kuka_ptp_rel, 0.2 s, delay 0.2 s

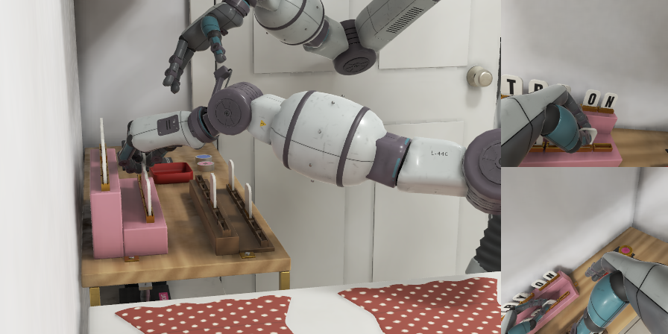R joints 44 44 -29 120 44 -81 107, 676 -154 261, 20 73 -65, 70 -57 -43, 119, tips 21 -14 152, 30 130 154, 6 130 155. L joints 38 24 -29 95 34 -42 55, 791 39 117, 21 -71 -67, -97 -20 -10, 0, tips 21 -47 153, 30 -66 155, 5 -69 154. Torso joints 538. Base. Camera 791 1537 482, -13 -96 -25, -99 14 -1

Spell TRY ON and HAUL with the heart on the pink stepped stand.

R: PTP_REL {A1 0.12, A2 -0.13, A3 -0.12, A4 -0.08, A5 -0.10, A6 -0.10, A7 0.02}
L: PTP_REL {A1 -1.15, A2 -2.26, A3 1.45, A4 0.78, A5 -5.74, A6 -2.48, A7 3.67}
L: GRIP(0.0)
